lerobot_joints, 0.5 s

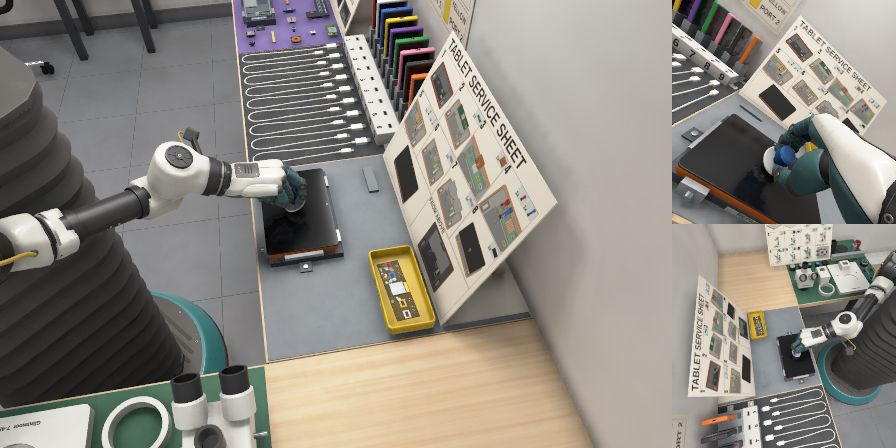R joints -19 6 92 -60 -36 81, 376 -342 822, 34 -25 -91, 72 -55 42, 14, tips 16 37 123, 25 68 126, 6 64 125, -10 43 56, -22 42 51. Torso joints 449. Base. Camera -60 -851 1541, 48 43 -77, 65 -76 -2
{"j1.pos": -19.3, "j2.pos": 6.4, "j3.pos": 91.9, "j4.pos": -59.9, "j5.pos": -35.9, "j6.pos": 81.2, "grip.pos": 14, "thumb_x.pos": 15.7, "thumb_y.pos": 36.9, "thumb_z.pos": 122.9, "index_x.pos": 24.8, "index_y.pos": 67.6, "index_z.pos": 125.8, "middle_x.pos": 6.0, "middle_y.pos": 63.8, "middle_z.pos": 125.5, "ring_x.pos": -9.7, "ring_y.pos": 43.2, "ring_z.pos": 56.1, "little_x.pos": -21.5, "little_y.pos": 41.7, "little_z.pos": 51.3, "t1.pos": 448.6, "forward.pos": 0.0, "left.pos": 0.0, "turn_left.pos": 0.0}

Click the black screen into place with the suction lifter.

{"j1.pos": -17.7, "j2.pos": 7.4, "j3.pos": 98.1, "j4.pos": -41.2, "j5.pos": -44.3, "j6.pos": 64.4, "grip.pos": 0, "thumb_x.pos": 16.6, "thumb_y.pos": 48.9, "thumb_z.pos": 118.6, "index_x.pos": 23.8, "index_y.pos": 60.6, "index_z.pos": 124.8, "middle_x.pos": 5.9, "middle_y.pos": 59.9, "middle_z.pos": 124.5, "ring_x.pos": -9.8, "ring_y.pos": 43.3, "ring_z.pos": 55.9, "little_x.pos": -21.2, "little_y.pos": 41.9, "little_z.pos": 51.5, "t1.pos": 448.6, "forward.pos": 0.0, "left.pos": 0.0, "turn_left.pos": 0.0}
